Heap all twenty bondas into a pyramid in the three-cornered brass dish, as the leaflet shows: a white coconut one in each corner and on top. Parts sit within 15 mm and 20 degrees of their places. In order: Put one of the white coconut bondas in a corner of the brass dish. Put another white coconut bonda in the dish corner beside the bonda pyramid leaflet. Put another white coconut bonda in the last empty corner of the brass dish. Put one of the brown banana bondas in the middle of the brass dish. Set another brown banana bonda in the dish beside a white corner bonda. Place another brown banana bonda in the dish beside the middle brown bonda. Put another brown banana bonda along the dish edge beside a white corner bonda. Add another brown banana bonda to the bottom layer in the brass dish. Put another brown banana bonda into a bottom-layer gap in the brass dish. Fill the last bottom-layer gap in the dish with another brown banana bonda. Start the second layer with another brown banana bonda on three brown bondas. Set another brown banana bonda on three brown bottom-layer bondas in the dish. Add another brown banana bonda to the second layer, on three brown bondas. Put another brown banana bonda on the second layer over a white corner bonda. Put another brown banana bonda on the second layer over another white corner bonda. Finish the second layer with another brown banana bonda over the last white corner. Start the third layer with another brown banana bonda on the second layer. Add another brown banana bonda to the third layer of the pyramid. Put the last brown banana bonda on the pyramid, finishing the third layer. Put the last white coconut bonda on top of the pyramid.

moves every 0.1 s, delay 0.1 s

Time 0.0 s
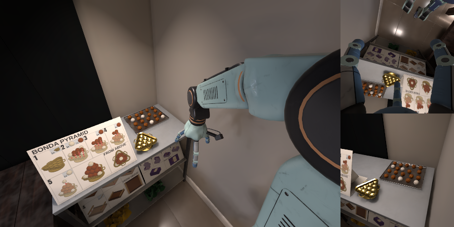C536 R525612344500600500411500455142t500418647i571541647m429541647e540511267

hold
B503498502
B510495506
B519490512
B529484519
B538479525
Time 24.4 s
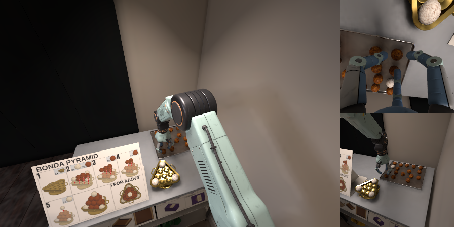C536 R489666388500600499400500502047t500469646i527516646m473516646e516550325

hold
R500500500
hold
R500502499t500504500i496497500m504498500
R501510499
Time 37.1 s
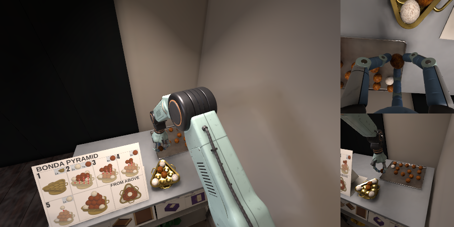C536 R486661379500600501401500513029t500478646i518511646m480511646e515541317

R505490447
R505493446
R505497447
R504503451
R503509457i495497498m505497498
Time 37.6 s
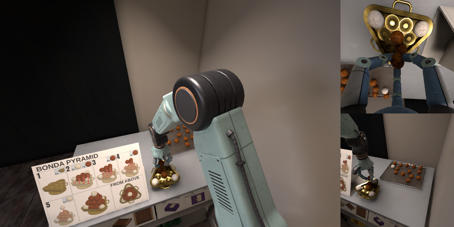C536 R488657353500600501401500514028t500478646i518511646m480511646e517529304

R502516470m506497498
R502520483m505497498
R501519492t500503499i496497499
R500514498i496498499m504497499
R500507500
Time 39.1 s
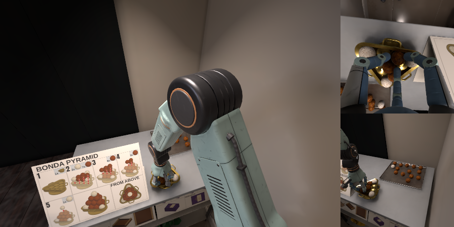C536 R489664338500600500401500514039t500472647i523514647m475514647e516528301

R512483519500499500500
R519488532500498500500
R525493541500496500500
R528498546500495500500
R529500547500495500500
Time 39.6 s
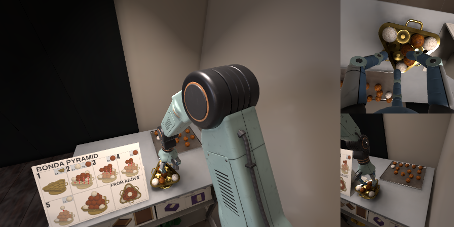C536 R500659356499600500400499508047t500469647i527515647m472516647e522529306

R529501545500494499500
R529502546501494499500
R528504546501494500500
R528505546501494500500
R528507546501495499500
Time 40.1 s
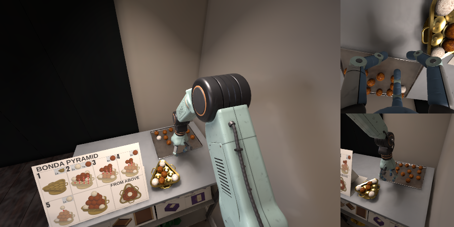C536 R517660381499600500400499496047t500469647i527515647m472516647e529538319

R528508545501495499500
R527510543501496500500
R523512536501498500500
R516514527
R509513516
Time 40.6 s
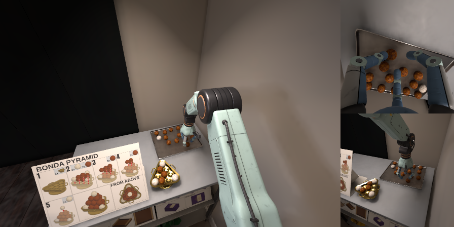C536 R529665401500600500400500491047t500469647i527515647m472516647e534550330

R504508507
hold
R500500500500500500500
hold
hold
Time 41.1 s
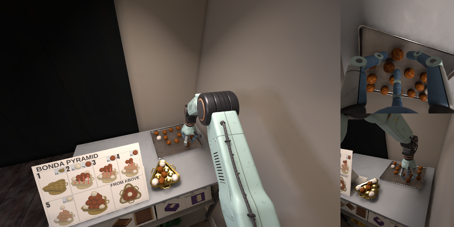C536 R531668404500600500400500490047t500469647i527515647m472516647e536555334

R500510499t500505500i495497500m505497500
R500520500
R500519500t500505500i495497500m505497500
R500512500t500505500i495497500m505497500
R500506500t500505500i495497500m505497500
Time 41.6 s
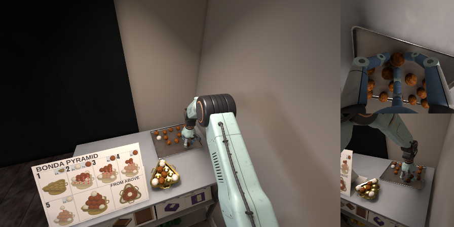C536 R531674404500600500400500491036t500474646i522513647m477513647e536558336

Rt500505500i495497500m505497500
Rt500501500i497498499m502499499
Rt500504498i493496496m506496497
Rt500505497i491495495m508496496
R500500500i492496496
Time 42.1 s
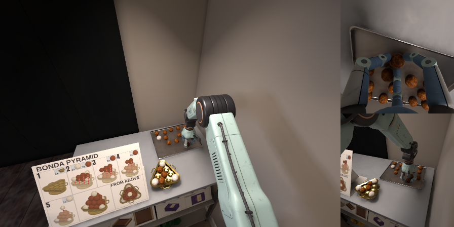C536 R531675404500600500400500491030t500477647i520511647m479511647e536559336

R500495500i493496497
R499488498
R495483490
R489481480500501500500
R483482468500503500500t500503499i496498498m504498498
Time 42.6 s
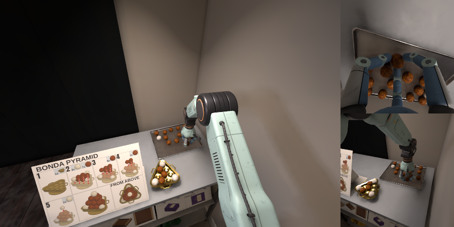C536 R529669400500600500400500491029t500477646i519511646m480511646e534552332

R478485460500505500500
R476488456500506500500m504497498
R476490455499507500500
R476492455499507500500i495497498m505497498
R477494455499507500500i496498498
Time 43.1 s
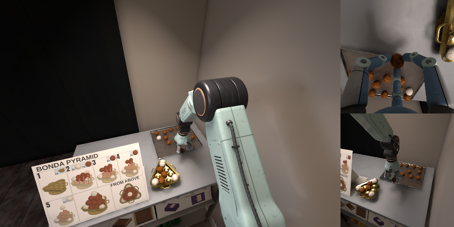C536 R516663376500600501400500503029t500477646i519511646m480511646e528537318

R476496455499507500500i496498499
R476497456499507500500
R479500460499506500500
R482503465500504500500
R486508474
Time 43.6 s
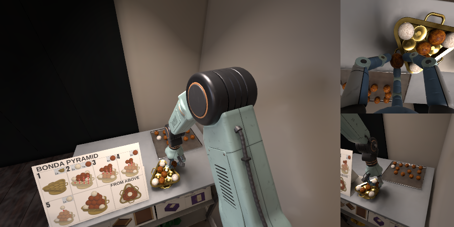C536 R505662355501600501401500514029t500477646i519511646m480511646e524530308

R489512481499500501500m504498498
R495513491
R499511498
R500507500
hold
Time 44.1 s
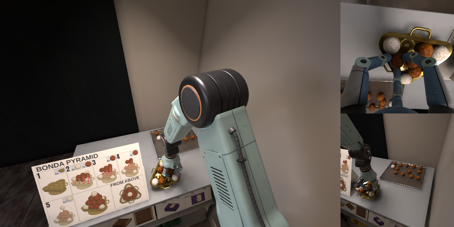C536 R501668348500600500401500515029t500477646i519511646m480511646e520531307

hold
hold
R500501500t500501499i498499499m502499499
R500502499t500499500i500500501m500500501
Rt500498500i502501500m498501500
R500499499t500496500i504502500m496502500
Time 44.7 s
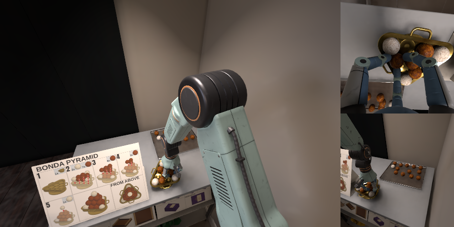C536 R500668348500600500401500515031t500477646i520511647m479512646e520531308

R500491500t500492500i508505499m494504499
R500483502t500491501i507504500m495503500
R502480510500501500500t500494501i504503500
R504482522t500499501
R506488538500502500500
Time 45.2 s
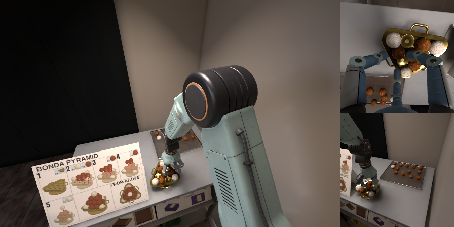C536 R501661351500600500401500515047t500468646i527515647m474515646e522528305

R508494548500504500500t500501500
R509499553500505500500
R510501554501505500500
R510503553501505500500
R510504553500506500500
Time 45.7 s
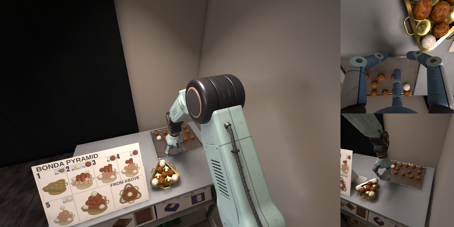C536 R506659378500600500403500523046t500469647i527516647m473515646e524536316

R509507554500506499500
R509508552501504499500
R509511549501503500500
R507513542501502500500
R505514530
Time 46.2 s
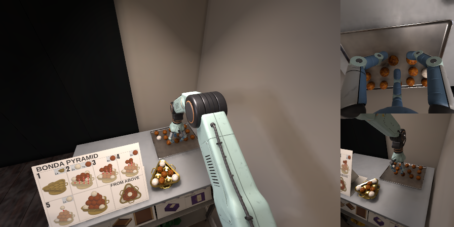C536 R512663406500600499405500531046t500469647i527516647m473515646e526555332

R502514517
R501509508
hold
hold
hold
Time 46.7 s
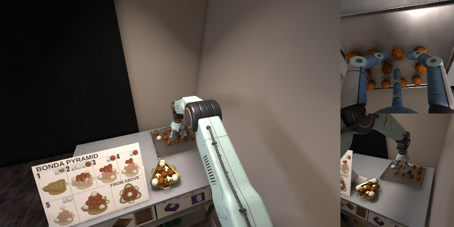C536 R513668413500600500405500531046t500469647i527516647m473515646e527565338

R500510499t500505500i496498500m503498500
R500520499
R500520499t500505500i496497500m503498500
R500512500t500505500i496497500m504498500
R500506499t500505500i496497500
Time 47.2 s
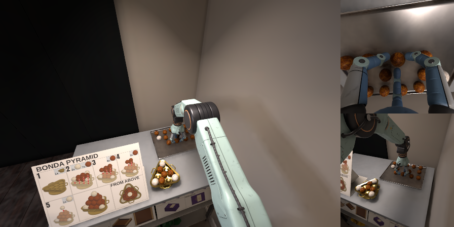C536 R513675413500600500405500531036t500475647i523513647m477513646e527569339

R500502500t500505500i496498500m503498500
Rt500505500i495498500m504498500
Rt500502499i496498498m503499499
Rt500505497i493496496m507496497
R500499500
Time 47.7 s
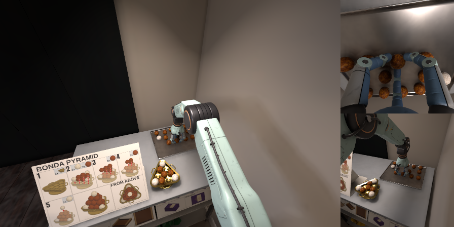C536 R513676413500600500405500531031t500478647i520512647m478512647e527569340

R500495500i494496497
R499489498m506497498
R497484490
R494480480t500504499
R490481468
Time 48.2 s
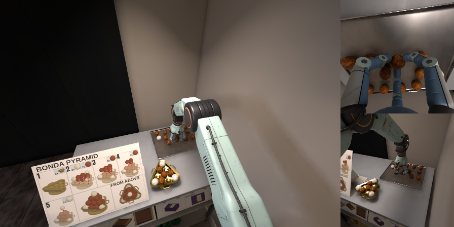C536 R511669408500600500405500531029t500478646i520511646m480512646e526561336

R488484459
R487486455
R486488453
R485490452499499500500
R485492453
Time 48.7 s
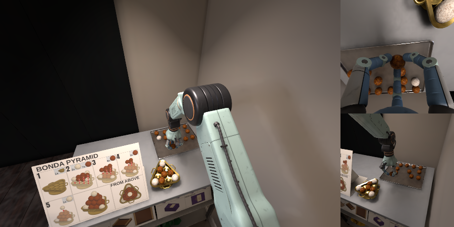C536 R504662384500600501405500531029t500479646i520511646m480511646e523542321

R486494452
R487496454
R487499458500499500500
R489502465
R492507474
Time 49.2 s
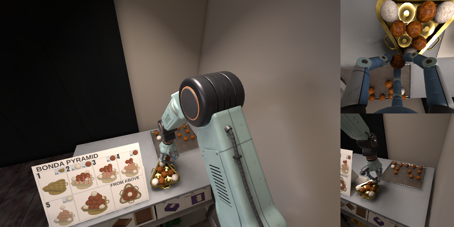C536 R496661360500600501404500530029t500479646i519511646m480511646e520532309

R494512481
R497513490
R499510497499500501500
R500506500
hold
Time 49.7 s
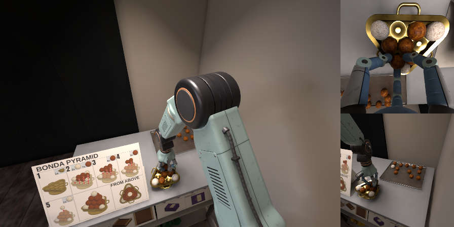C536 R495666355500600500404500530028t500479646i519511646m480511646e518533309

hold
R500500500
Rt500503499i496498499m503498499
R500501500t500501500i499499500m501499500
R500502500t500499500i501501500m499501500
Rt500497500i503501500m497502500
R500499499t500495500i505502500m496503500
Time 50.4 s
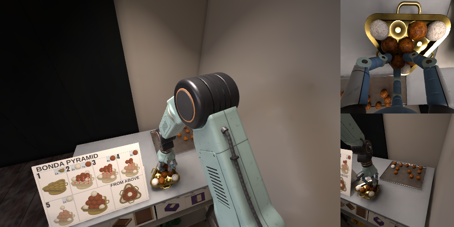C536 R495666355500600500404500530030t500478646i519511646m479512646e518533310

R500491499t500490500i508504500m493504500
R500483501t500489500i509505500m495503500
R501480511500498500500t500494500i505503500m497502500
R501482523500494500500t500499500i501501500
R502489535500489500500
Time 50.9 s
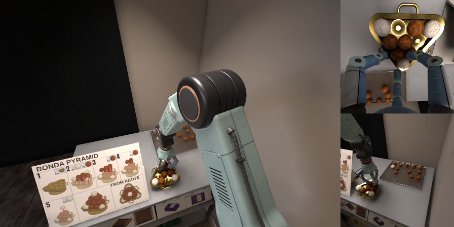C536 R495660357500600500404499528049t500467646i528516646m473516646e519531307

R502496542500484500500
R502501542500481500500
R502503539501481500500i500500501
R502503537501481500500
R502504537501481500500
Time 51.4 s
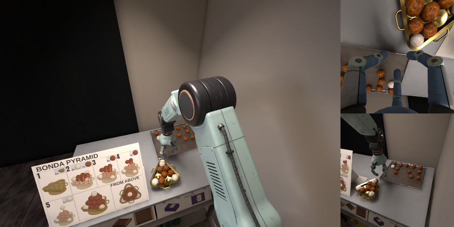C536 R496658377499600500400499499048t500468646i527516646m473516646e520538317

R502507539500481500500
R502509541500482500500
R502512543501485500500
R502515541501489500500
R502516529
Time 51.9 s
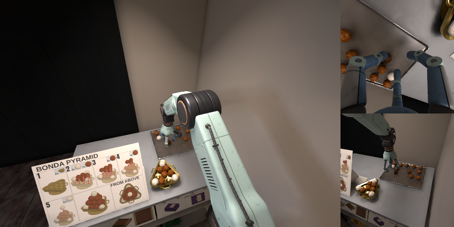C536 R498663402500600499407500463048t500468646i528516647m473516646e520558332

R501515517501499500500
R500509507
hold
R500500500
hold
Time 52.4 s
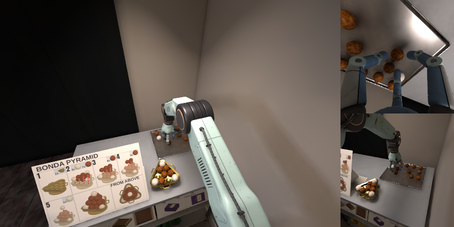C536 R498668409500600500408500461048t500468646i528516647m473516646e520564335

R500502500t500504500i495497500m504498500
R500510500
R500519500t500504501
R499518500t500504500i495497499m504498500
R499513500t500505500i495497500m503498500
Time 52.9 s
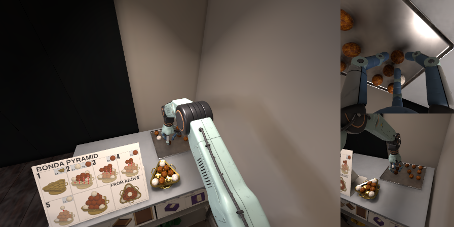C536 R498673408500600500408500461039t500472647i523513647m476514646e519567337

R500506500t500506500m503498500
Rt500505500i496498500m504498500
Rt500501499i498499499m501499499
Rt500504498i494496497m506496498
Rt500505497i493495496m507496497
R500499500t500503499i496497498m504498499
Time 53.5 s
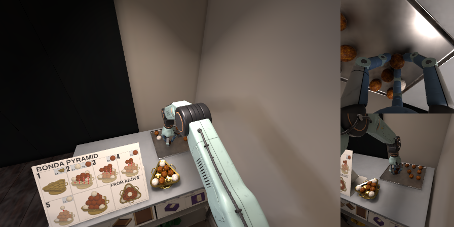C536 R498676409500600500408500461031t500476646i519511646m479512646e519568337

R500494500
R500487499
R498480490500499500500
R495474478500498500500
R492474464500496500500
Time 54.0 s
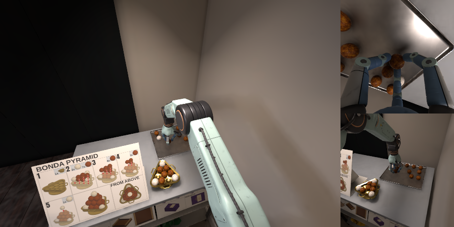C536 R498670407500600500408500461031t500476646i519511646m479512646e519564335

R490479455500493500500
R489483450499491500500
R488487448499490500500t500504498i495497498m505498498
R488490447499490500500t500505498i494496498m505497498
R489492448499490500500
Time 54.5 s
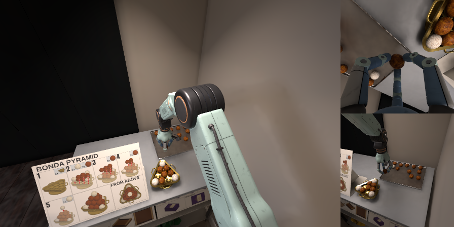C536 R491659380500600501415500447030t500477646i519511646m480512646e517539316

R488495448499490500500m505497498
R488498448499491500500t500503499i495496498m504498498
R489502452499493500500i496497498
R491506458499495500500
R494513469499497500500m503498499
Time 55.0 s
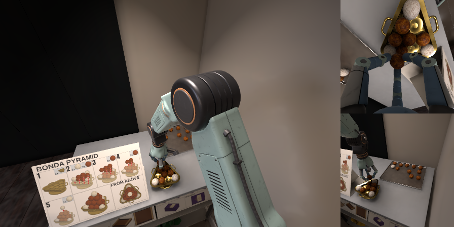C536 R485658352500600501425500434030t500477646i519511646m480512646e515530303

R496517480
R497517490500499500500
R499512498
R500507500
hold
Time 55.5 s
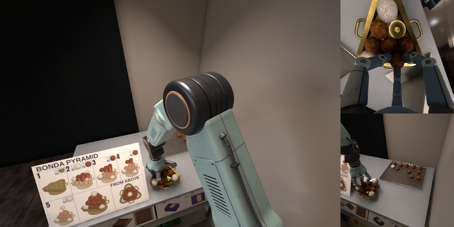C536 R483666344500600500427500432030t500477646i519511646m480512646e512532304

hold
hold
hold
R501501500t500502499i498498499m502499499
Rt500501500i499500500m501500500
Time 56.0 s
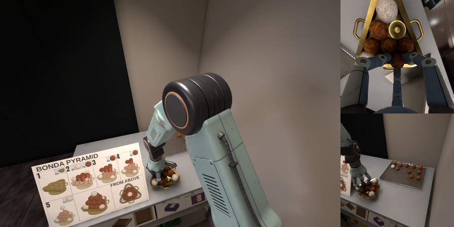C536 R483666344500600500427500432030t500477646i519511646m480512646e512532305

R500501500t500498500i502501500m499501500
R500500500t500496500i504502500m497502500
R500492500t500493500i508504500m494503500
R501484501t500493500i509504500m494504500
R505482508i506503500m496502500
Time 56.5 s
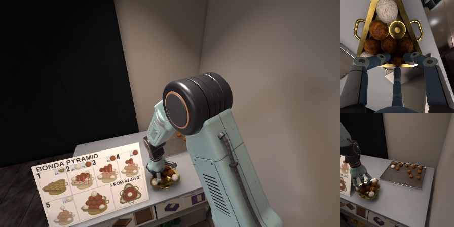C536 R483664344500600501427500432040t500472646i523514646m476514646e514530303

R511484518
R518488530
R524494539499499500500t500500501
R527498543500498499500
R528500545500498499500
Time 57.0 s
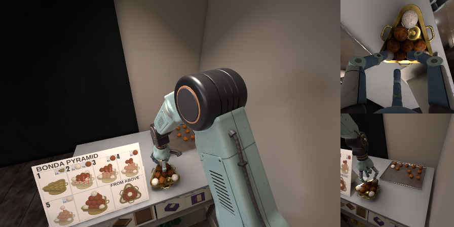C536 R492657359499600500427499431047t500468646i528516646m473515646e520531308

R528502544500498500500
R528503544
R528503544501498500500
R527504544
R527505544501498499500
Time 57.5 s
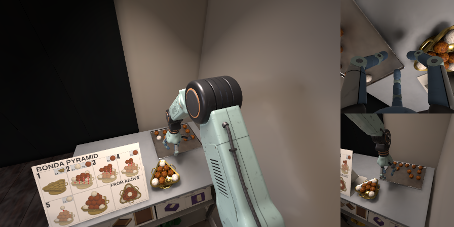C536 R508658384499600500430499429047t500469647i528516646m473515646e526541321

R527506544
R527507543501499500500
R527509542501499500500
R525511541501499500500
R522512536500499500500
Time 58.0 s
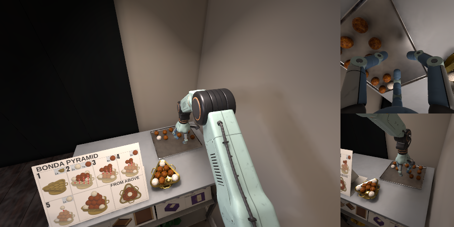C536 R524662407500600500432500427047t500469647i528516646m473515646e533557335

R516513525
R509513514
R504508506
hold
hold
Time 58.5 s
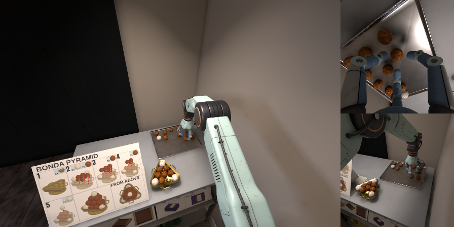C536 R530668417500600499432499426047t500469647i528516646m473515646e536567340

hold
R499510501t500506500i497498501m504498501
R499520501
R499519500t500506499i496498500
R500511500t500506500i495497500m505498500
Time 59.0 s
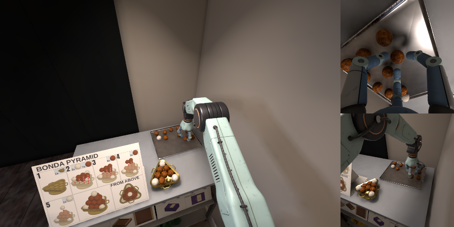C536 R530673417500600500432500426040t500474647i525515647m476514647e535570341

R500506499t500506500i495497500m505497500
Ri495497500m505497500
Rt500501500i499499500m501499500
Rt500504498i495497498m505497498
Rt500506497i492496496m508496496
R500499500
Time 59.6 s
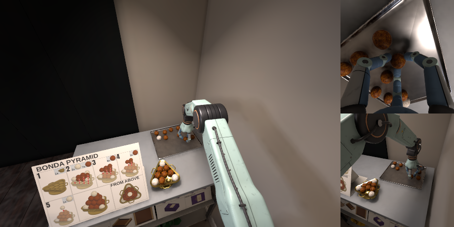C536 R529675417500600500432500426032t500478647i522512647m479512647e535571342

R500494500i493496497
R499488499
R496484489
R492481478
R487480467500501500500
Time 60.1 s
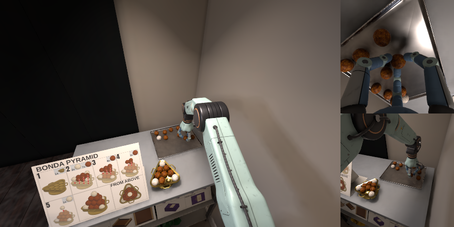C536 R529671415500600500432500426029t500479646i521512646m480511646e535566340

R483482459t500504498i495497498m505497498
R481484454500502500500i496497498m504498498
R482486453i495496498m505497498
R482488453499502500500i494496498
R481489453499503500500t500505499
